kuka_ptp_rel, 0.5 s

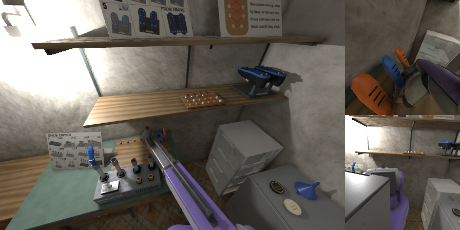R joints -32 75 290 134 68 -54, 812 329 58, 40 14 -90, 35 -94 1, 36, tips 15 22 122, 23 73 123, 6 73 123, -8 31 78, -18 32 70. Torso joints 708. Base. Camera 44 175 922, 80 2 -60, 3 -100 0

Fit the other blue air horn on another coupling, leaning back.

PTP_REL {A1 0.09, A2 -0.03, A3 1.4, A4 0.36, A5 0.07, A6 0.39}
GRIP(18.1)
SET_thumb({thumb_x 0.2, thumb_y 8.3, thumb_z 0.0})
SET_index({index_x 0.1, index_y -11.7, index_z -0.9})
SET_middle({middle_x 0.0, middle_y -8.4, middle_z 0.0})
